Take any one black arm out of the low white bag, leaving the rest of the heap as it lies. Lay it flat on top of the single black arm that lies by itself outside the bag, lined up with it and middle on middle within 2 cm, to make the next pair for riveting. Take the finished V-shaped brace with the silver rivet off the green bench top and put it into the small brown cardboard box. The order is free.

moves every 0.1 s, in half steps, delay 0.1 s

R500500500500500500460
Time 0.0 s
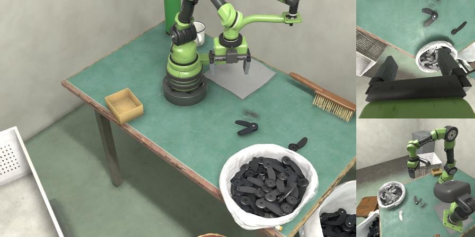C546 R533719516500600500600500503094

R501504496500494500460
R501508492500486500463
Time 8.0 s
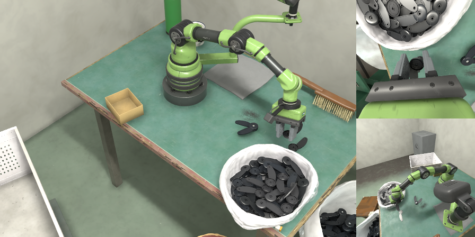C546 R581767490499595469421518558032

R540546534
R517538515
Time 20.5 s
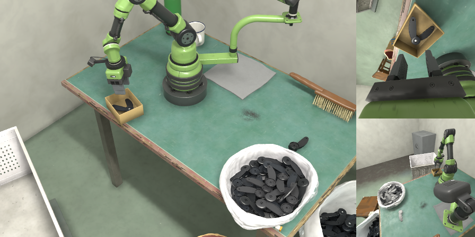C546 R441762548508600499517500598044

hold
hold
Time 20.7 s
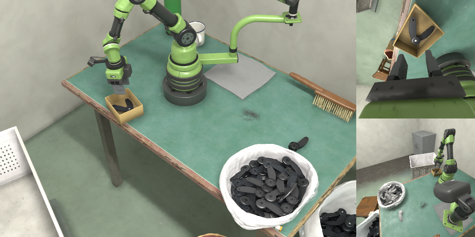C546 R441762548508600499517500598044

done
